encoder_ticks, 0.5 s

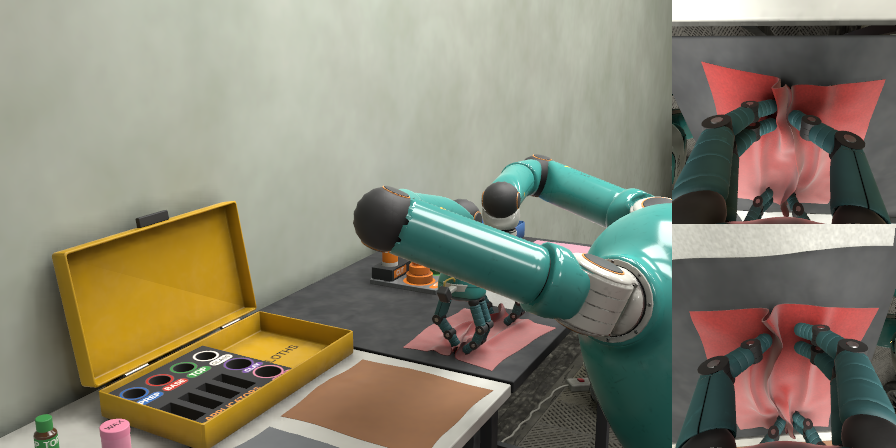R joints 124 57 -71 131 -76 89 104, 354 -64 18, -3 1 -100, -100 4 3, 24, tips 0 -22 145, 12 19 147, -12 19 147. L joints 142 67 -93 134 -71 75 90, 361 105 17, -2 0 -100, 100 -5 -2, 11, tips 0 14 143, 12 -15 145, -12 -15 145. Torso joints 304. Base. Camera -220 1384 597, 54 -81 -24, -84 -55 -3
3464,2695,1242,3534,1185,3064,3232,24,0,-22,145,12,19,147,-12,19,147,3660,2813,990,3569,1237,2905,3068,11,0,14,143,12,-15,145,-12,-15,145,304,0,0,2048

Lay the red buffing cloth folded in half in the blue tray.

3462,2694,1241,3543,1187,3061,3242,0,0,5,134,12,-3,138,-12,-4,138,3660,2812,991,3580,1237,2903,3079,0,0,-4,136,12,0,140,-12,0,140,304,0,0,2048
